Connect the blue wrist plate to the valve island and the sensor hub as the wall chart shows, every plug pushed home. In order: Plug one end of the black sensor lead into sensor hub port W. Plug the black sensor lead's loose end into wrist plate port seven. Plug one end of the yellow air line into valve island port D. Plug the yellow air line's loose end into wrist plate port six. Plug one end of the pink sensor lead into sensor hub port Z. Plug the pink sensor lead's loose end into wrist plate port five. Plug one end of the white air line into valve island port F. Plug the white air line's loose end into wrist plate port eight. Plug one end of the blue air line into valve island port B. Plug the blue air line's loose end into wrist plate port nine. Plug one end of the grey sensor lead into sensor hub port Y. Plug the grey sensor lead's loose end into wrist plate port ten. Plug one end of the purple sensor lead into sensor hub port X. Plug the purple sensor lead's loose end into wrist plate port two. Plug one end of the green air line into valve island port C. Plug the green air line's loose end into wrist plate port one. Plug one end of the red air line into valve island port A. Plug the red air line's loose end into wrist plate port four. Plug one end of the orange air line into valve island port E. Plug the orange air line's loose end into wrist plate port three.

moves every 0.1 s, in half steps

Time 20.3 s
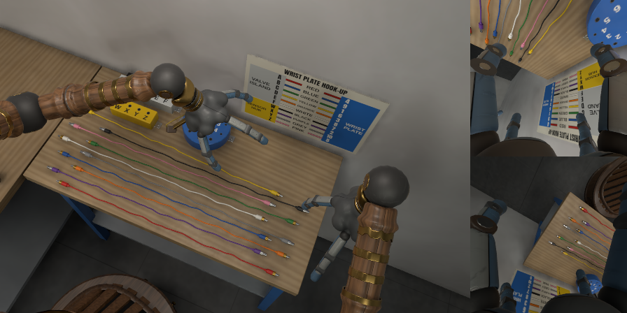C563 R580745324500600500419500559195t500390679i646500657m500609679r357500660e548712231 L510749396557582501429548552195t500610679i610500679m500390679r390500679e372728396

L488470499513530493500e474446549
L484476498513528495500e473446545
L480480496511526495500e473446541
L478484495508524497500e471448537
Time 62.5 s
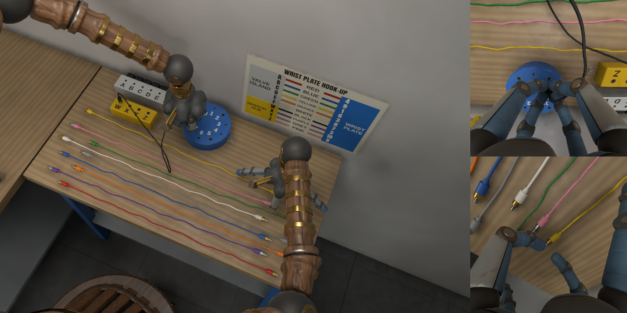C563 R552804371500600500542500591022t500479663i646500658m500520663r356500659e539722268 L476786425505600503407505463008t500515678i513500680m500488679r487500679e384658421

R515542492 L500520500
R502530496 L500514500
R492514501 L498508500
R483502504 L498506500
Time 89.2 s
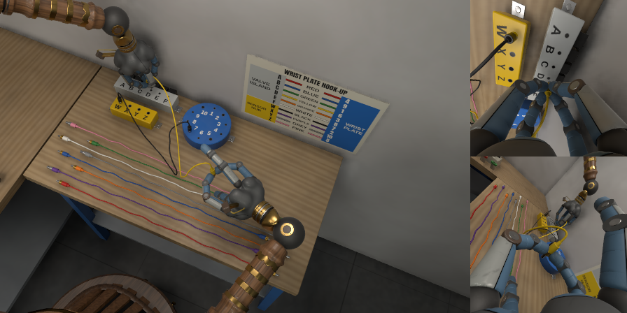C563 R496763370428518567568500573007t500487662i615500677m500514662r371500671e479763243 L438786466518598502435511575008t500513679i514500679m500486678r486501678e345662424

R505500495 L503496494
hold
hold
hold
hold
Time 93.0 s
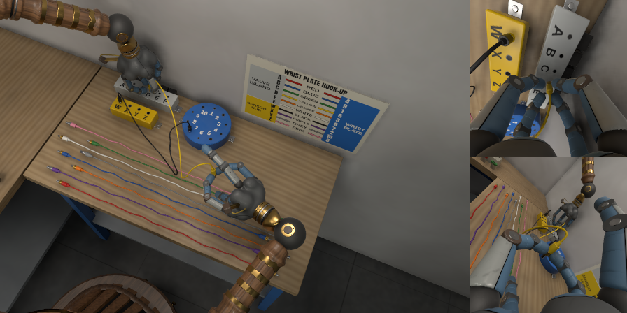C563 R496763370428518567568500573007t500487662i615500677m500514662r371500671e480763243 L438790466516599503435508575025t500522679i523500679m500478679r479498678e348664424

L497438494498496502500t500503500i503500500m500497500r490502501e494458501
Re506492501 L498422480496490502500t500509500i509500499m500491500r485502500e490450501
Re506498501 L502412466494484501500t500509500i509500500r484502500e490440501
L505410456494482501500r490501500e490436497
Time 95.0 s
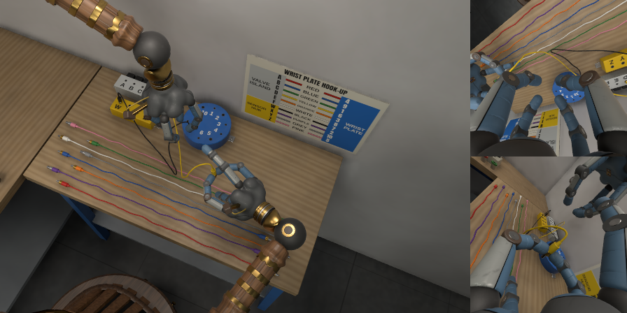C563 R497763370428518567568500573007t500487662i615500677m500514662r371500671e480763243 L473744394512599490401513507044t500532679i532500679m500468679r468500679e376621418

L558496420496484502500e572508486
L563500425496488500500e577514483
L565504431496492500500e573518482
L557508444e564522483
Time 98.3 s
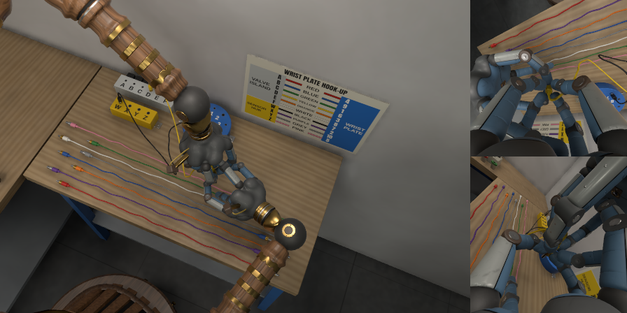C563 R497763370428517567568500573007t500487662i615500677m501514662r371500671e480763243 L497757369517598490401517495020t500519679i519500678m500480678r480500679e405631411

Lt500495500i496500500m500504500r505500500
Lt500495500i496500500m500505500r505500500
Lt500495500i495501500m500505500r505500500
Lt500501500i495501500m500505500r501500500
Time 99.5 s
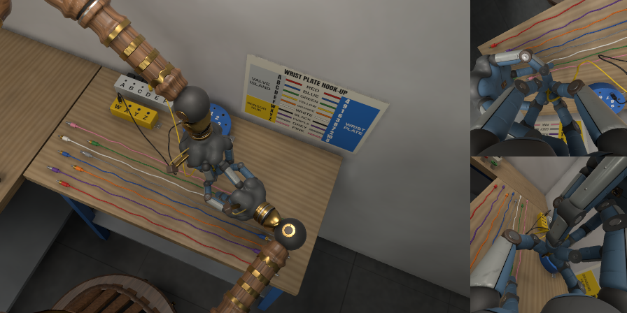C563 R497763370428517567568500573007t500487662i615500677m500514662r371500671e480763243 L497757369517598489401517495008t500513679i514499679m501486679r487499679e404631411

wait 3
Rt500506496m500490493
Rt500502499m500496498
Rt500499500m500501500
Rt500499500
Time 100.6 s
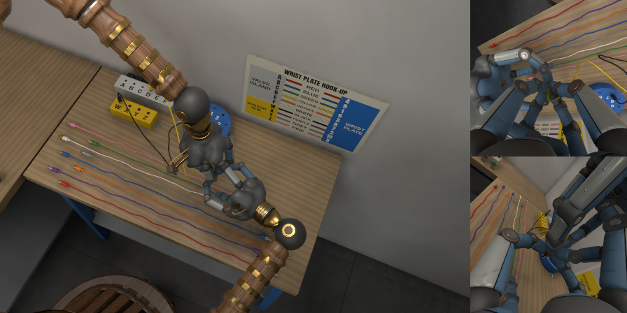C563 R497763370428517567568500573016t500482662i617500676m500518662r371500671e480763243 L497757369517598490401516495007t500513679i514499678m501486679r487499679e405631411

Rt500493501i520500489m501507501r494500495
Rm500503501r487500490
Rt500500501i515500491m500500501
Ri516500489r491500493
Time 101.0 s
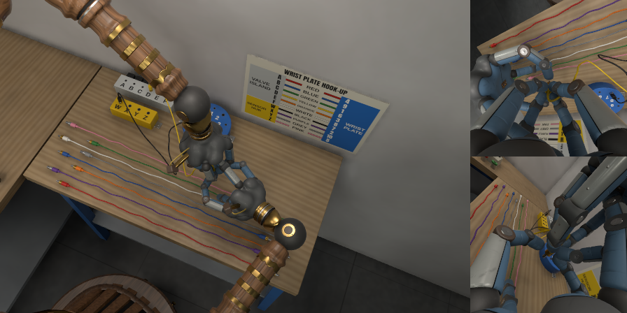C563 R497763370428518567568500573028t500476663i627500672m500524663r364500666e480763243 L497756369517598490401516495007t500513679i514499678m501486679r487499679e405631411

Ri519500486r495500495
Rt500501500i521500483r496500496
R498494498i523500481r495500496
R507492489i524500479r495500496 L492508503
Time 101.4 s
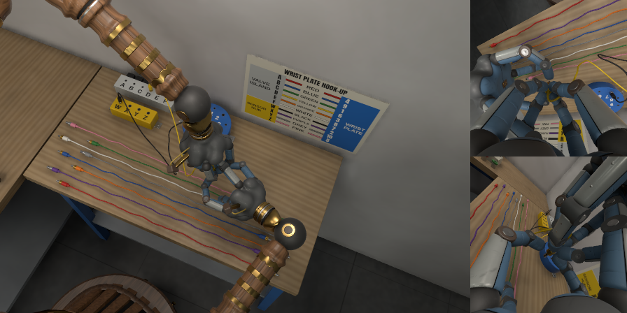C563 R497764370428519567568500573025t500478663i630500670m500523663r358500661e480763243 L497756369516598490401516495007t500513679i514499678m501486679r487499679e405630411

R517488478i525500478r495500496 L487512509
R530486467i526500476 L480516516
R543484459504500500500i525499478r499500499 L473518521
R554486456499496494500t500503498i517499486m500496497r501500501 L470520529498498498500
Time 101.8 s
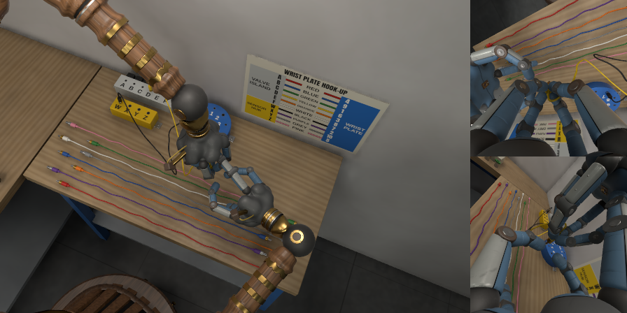C563 R503762364429520567569500573025t500478663i640503663m500523663r354500658e482762242 L494758372516598491401516496007t500513679i514499678m501486679r487499679e402631412

R557494460492494485500t500501500m500498500r500500499e580476473 L471520537498496500500e472516517
R547504479487492476500t500503498i498499502m500496497r501500501 L473514541498494502500e474510513
R533510496485490472500t500505497i496500503m500492495r506500505 L477510544500492502500e477508511
R524512503483490472500t500500501i503500497m500501501r499500500 L478508546502492502500e481510510
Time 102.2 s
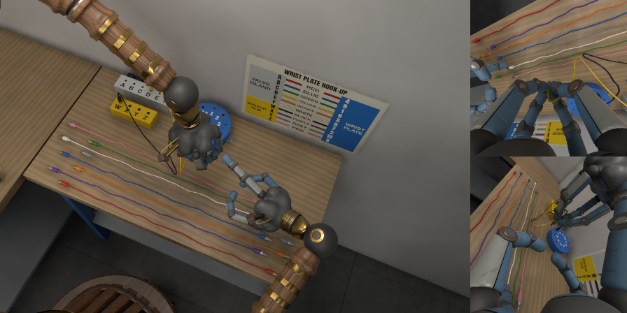C563 R514763359430538560564496577016t500482661i643500660m500517660r356500659e498756237 L489762381516598491402515491007t500513679i514499678m501486679r487499679e396633415

R520512504483492470500i503500497 L480506546502492502500e487508507
R520512504483492470500t500497502 L482506546504490502500e489506505
R522512505483492470500 L486504547504488502500e491510505
R524512505481492470500 L488504547504486504500e496508504
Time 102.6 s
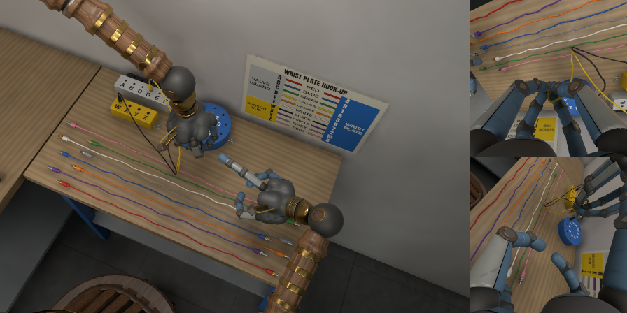C563 R520767359437561549557493582021t500480663i646500658m500521663r354500658e512749238 L486763392514599494402513484007t500513679i514499678m501486679r487499679e393633417

R522512505481492470500 L490504547504488504500e498504502
R522512505483492470500 L490504547504488504500
R522512505483492470500 L490504547504488504500
R519512506481492470500 L490508547504488502500
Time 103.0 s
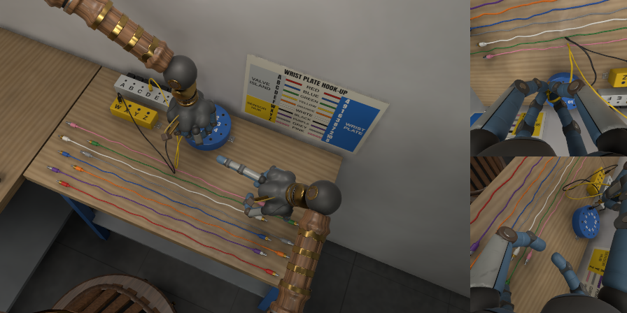C563 R526771360450579535549492587022t500480663i646500658m500521663r354500658e523741241 L484765403511599497404510474007t500513679i514499678m501486679r487499679e392634417

R519512506481492470500 L491514545504488502500
R519512506483492470500 L491520541504488504500
R520514504483492470500 L494526538504490502500
R522514505483492470500 L494532532504492502500
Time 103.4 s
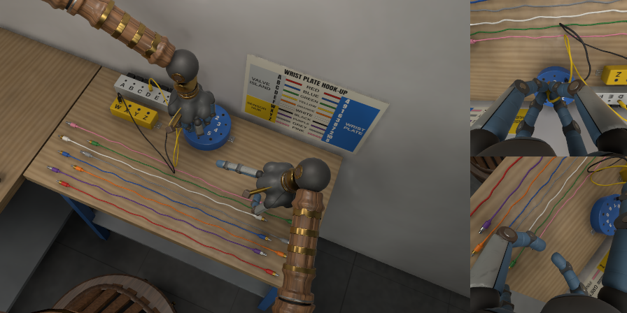C563 R532775361468593521542494591022t500480663i646500658m500521663r354500658e532734247 L483770413508600500406508466007t500513679i514499678m501486679r487499679e392638418

R520514504483492470500e536460538 L495538526502494502500e497558508
R520518504481492470500 L498542520502496500500
R519526506481492470500 L498544516
R515552506485492474500 L499538506
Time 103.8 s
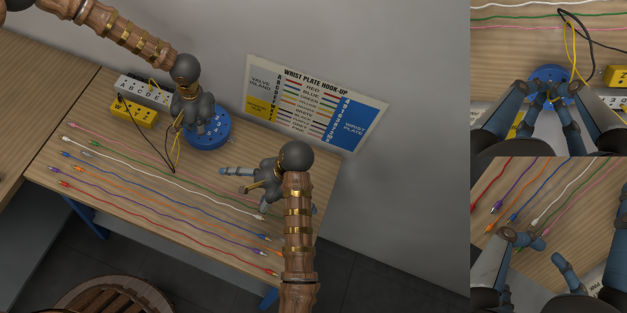C563 R538781362490599506535498594022t500480663i646500658m500521663r354500658e538726255 L483779418507600501407507463007t500513679i514499678m501486679r487499679e392649419

R512576503488494478500 L498530504
R506576501493496487500e490508517 L498520500
R500562498e489510509 L500512500
R498544498e489510505
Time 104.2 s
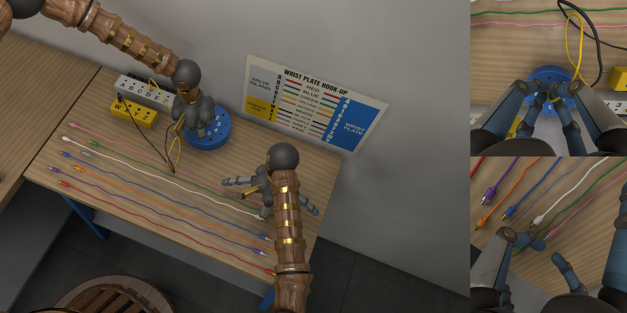C563 R540795363500600499532501595022t500479663i646500658m500521663r354500658e536728258 L483784419507600501407507463007t500513679i514499678m501486679r487499679e393653419

R496530498
hold
R498502500
R498498500
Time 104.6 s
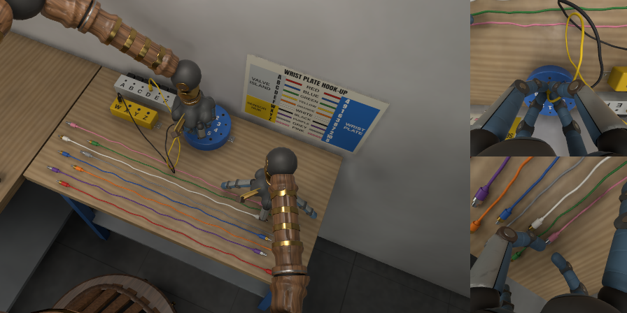C563 R540801363500600500532500595022t500479663i646500658m500521663r354500658e535729258 L483785419507600502407507464007t500513679i514499678m501486679r487499679e393653419

hold
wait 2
R496498500
R496498502
hold
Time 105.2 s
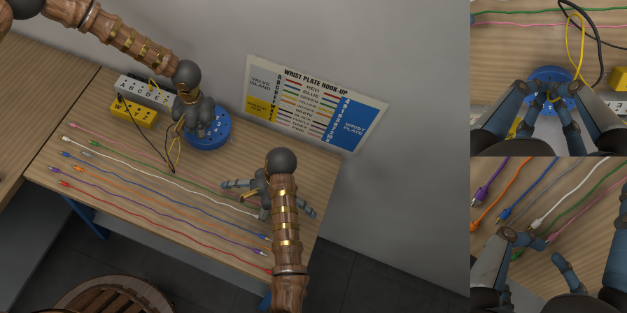C563 R540801363500600500532500595022t500479663i646500658m500521663r354500658e535729258 L483785418507600502407507463007t500513679i514499678m501486679r487499679e393653419

hold
hold
R496520498 L496510498498498502500
R496540498500500498500 L496520498
R496542498 L498518498498500502500e511520495
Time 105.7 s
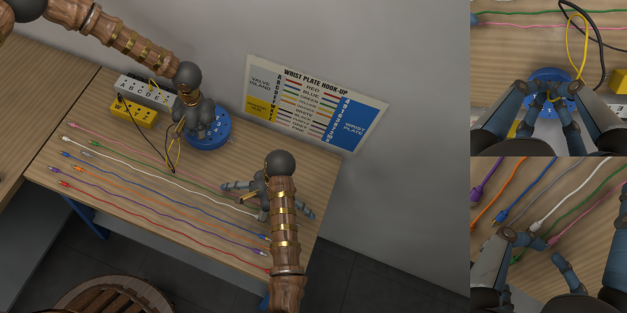C563 R540806363500600500532500595022t500479663i646500658m500521663r354500658e533731258 L483787418506600500407506463007t500513679i514499678m501486679r487499679e393655418

R498532498 L498510502
R498518498 L498508500
R496514498 L498508500e498528500
Rt500498502 L498508500e494534501
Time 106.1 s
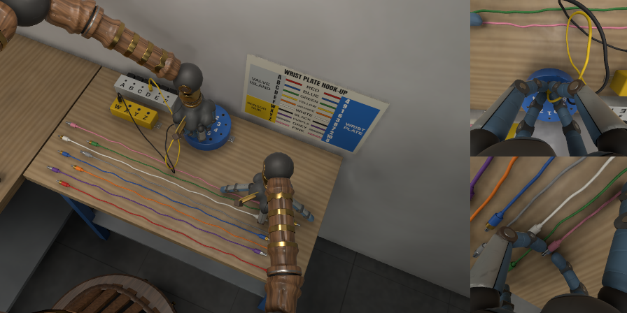C563 R540809363500600499532501595020t500481661i646500658m500521663r354500658e532731259 L483789418506600500407505463007t500513679i514499678m501486679r487499679e394658418

L498508500e492528501
Rt500497503 L498508500e498522500
R498512500
Rt500496504
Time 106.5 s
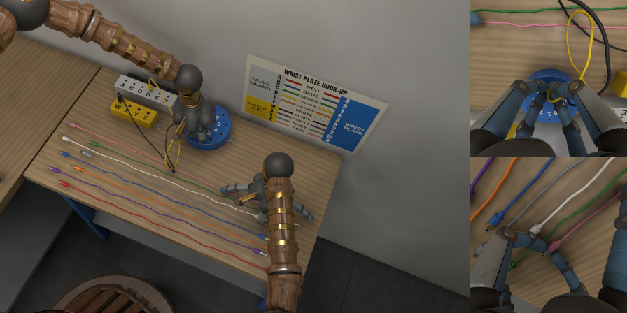C563 R540809362500600498532502595020t500481661i646500658m500521663r354500658e532731260 L483790418506600500407505463007t500513679i514499678m501486679r487499679e392661419

hold
Rt500500503m500497500
Rt500503501m500495500 L498508500
Rt500504501 L498514500
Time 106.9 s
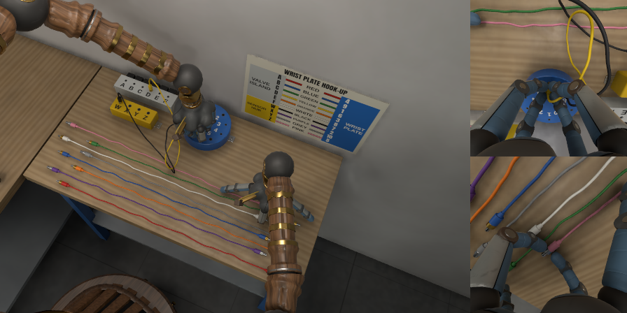C563 R540809362500600498532502595016t500483662i646500658m500518663r354500658e533731260 L483790418506600500407506463007t500513679i514499678m501486679r487499679e392661419

Rt500503501m500495500 L498518500
Rt500502502m500495500 L498522500
Rt500499503m500495500 L498520500
Rt500499500i498500502m500495496r502500502 L496518500
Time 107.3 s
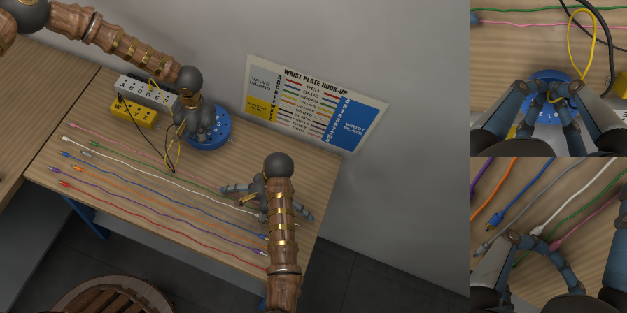C563 R540809362500600498532502595007t500488661i646500658m500514664r354500658e532731260 L483792418506600500407506463007t500513679i514499678m501486679r487499679e393663418

Rt500504497i493500506m500491492r507500506 L496512500
Rt500507494i492500506m500487488r508500506 L498508500
Ri492500506r508500506 L498508500
Ri492500506m500485489r508500506
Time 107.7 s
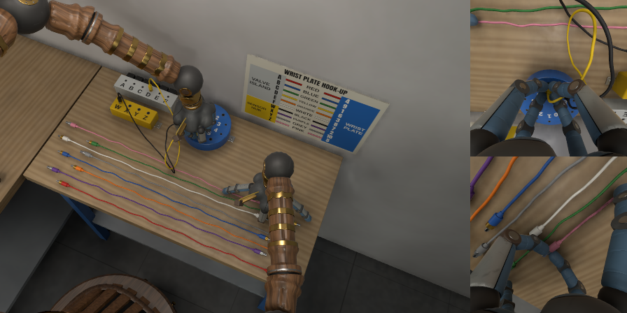C563 R540809363500600498532502595007t500488660i638500663m500514663r362500663e532731260 L483792418506600500407505463007t500513679i514499678m501486679r487499679e393663418

Rt500507496i492500505r508500505
Ri492500505r508500505
Ri492500505r508500505
Ri492500505r508500505
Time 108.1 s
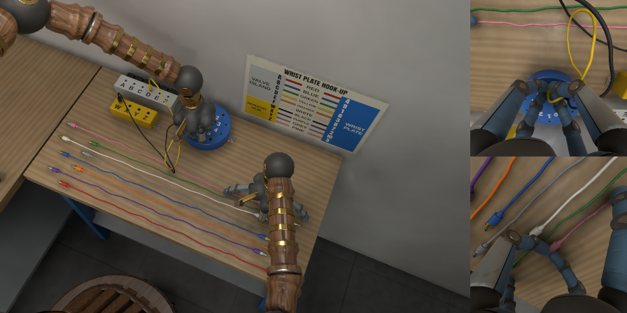C563 R540809363500600499532501595007t500488661i635500666m500515663r370500669e532731260 L483792418506600500407506463007t500513679i514499678m501486679r487499679e393663418

R496506500 L498506500t500486492i480501488m499520487r520501487
R496496498t500507495i492500505r508500505 L498502500t500494495i490501493m499510493r510501493
R496478498504502500500i492500505r508500505 L498498500t500504499i503501499m499498498r497501498
R498456498i492500505r509500505e512486497 Lt500508500i508501500m499493500r492501500
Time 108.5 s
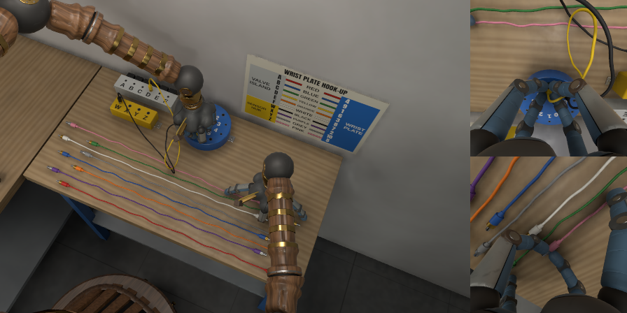C563 R540808363500600500532500595007t500488662i629500670m500514663r376500673e532732258 L483792418506600500407505463010t500515678i515500678m501485678r485500678e392662418

R498432498504500504500i492500504m500485488e520476500 Lt500508501i508500501m499492501r492500501
R498410500503500508500i492500504r504500502e522474501 Lt500506501
R496398500504502515500e522476503 L494492497t500502501i502500501m500498501r498500501
R498396500506504519500i496500503r502500501e522476503 L496480500
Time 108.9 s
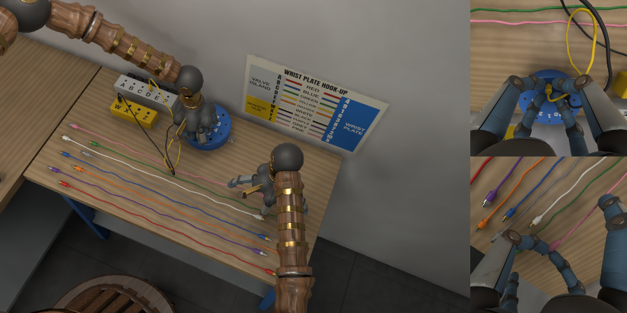C563 R540789363494600503533499594007t500487662i620500674m500514663r382500677e537727256 L483791418506600500407505463025t500523679i522500679m500478679r478500679e392662419

R500396500508504521500i496500503e520474502 L496466500t500499500
R500398500509504525500e520474504 L494452497502502500500
R500398500509504525500e521472507 L495440493502510496500t500505500i504500500m500495500r496500500
R500396500509502525500e534454502 L493432491503522494500t500511500i510500500m500490500r490500500
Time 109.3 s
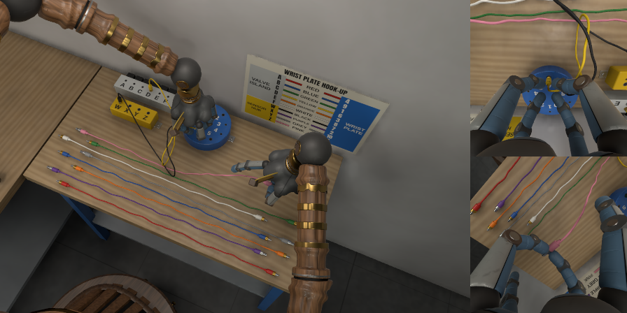C563 R540767363477597510536499593007t500487662i617500677m500514663r383500677e541722255 L483781418507600501406507466026t500523679i523500679m500477679r477500679e389654420

R498396502509502525500e538446500 L491430489503530492500t500505499i504500500m500496500r496500500
R498396502509502525500e540440499 L493434487505532491500t500505499i506500500m500494500r494500500
R498398502509502525500e534448500 L493440487505532491500t500508500i509500500m500491500r491500500
R500396502511500523500e522462505 L495444487503534490500t500513500i515500500m500485500r485500500
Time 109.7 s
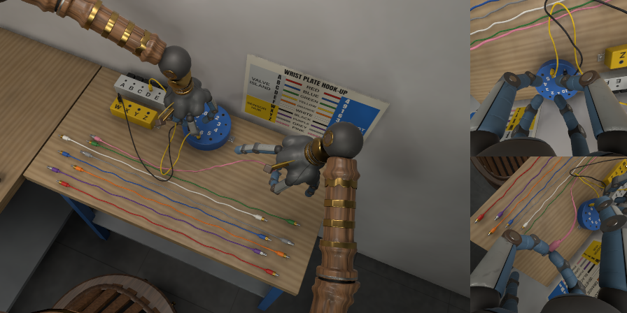C563 R539744364461590517538499592007t500487662i616500677m500514663r383500677e550710253 L482766415514599503402515490045t500533679i531500679m500469679r469500679e381643421

R498396502515496524500e515472506 L495454487503534490500t500516500i517500500m500483500r483500500
R498396502518494522500e525454497 L498464484505532491500t500512500i513500500m500486500r486500500
R498398500518494520500e525452497 L498474482505532493500i508500500m500492500r492500500
R500396500518492518500e515466508 L502482480505532491500
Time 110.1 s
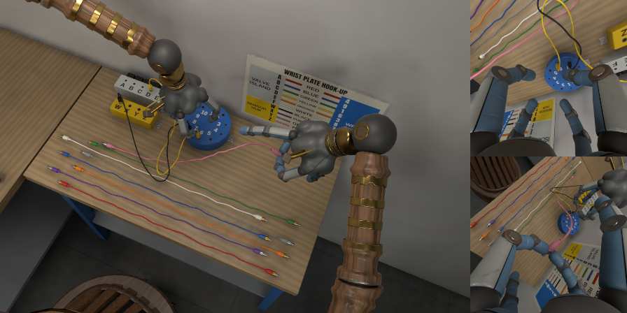C563 R539723364448582525536494593007t500487662i616500677m500514663r383500677e554702251 L482759413521598502403520513077t500549679i547500679m500452679r452500679e376638422

R498398502520490518500e508478517 L504492480503532490500
R496398504520490518500e508478519 L505500478503532490500
R496398504520490518500e508478521 L505504478505532491500
R496398502520488518500e507476523 L503504478505532491500
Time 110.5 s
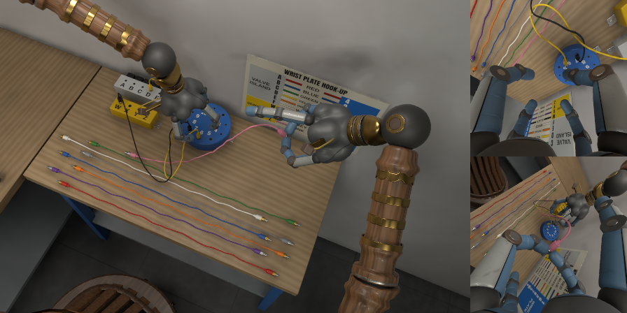C563 R539701365436570532530485594007t500487662i616500677m500514663r383500677e556697253 L484757408528596499411526538080t500550679i550500679m500450679r450500679e373640423

R498398502520490518500e505478525 L505504478503532490500
R496396504522490519500e505478529 L505504478505532491500
R496396504522490519500e504476531 L505504476505532491500
R496398502520490518500e504474533 L505504478505532491500
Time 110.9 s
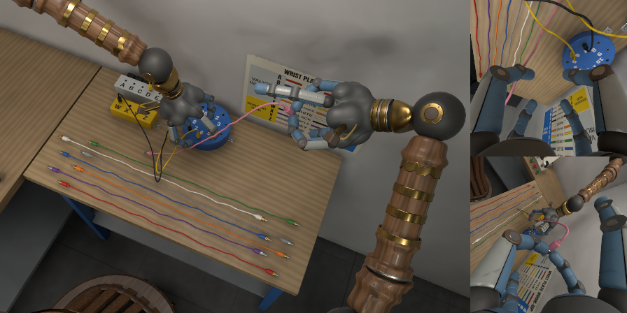C563 R538678366425556536526474593007t500487662i616500677m500514663r383500677e558691257 L486758403534594495426530560080t500550679i550500679m500450679r450500679e371642423

R496404502518490518500e502476530 L505504478503532488500
R496416504516492516500e502478532 L505506478503532488500
R496428504514494514500e500482530 L507508475505532491500
R496442502513494512500e499486524 L507510471505532491500
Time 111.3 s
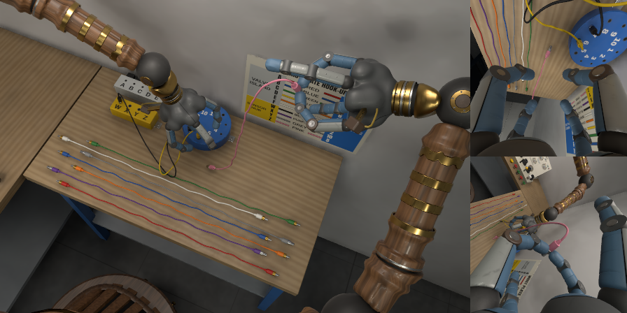C563 R538656366416540537523464590007t500487662i616500677m500514663r383500677e559686262 L488760397539591488449532579080t500550679i550500679m500450679r450500679e370646424

R496456500509496507500 L509520459505530491500
R494468499507498505500 L513536441503526492500e529538497
R496480500505498505500 L514542433503520494500
R498492500 L513538441502512496500
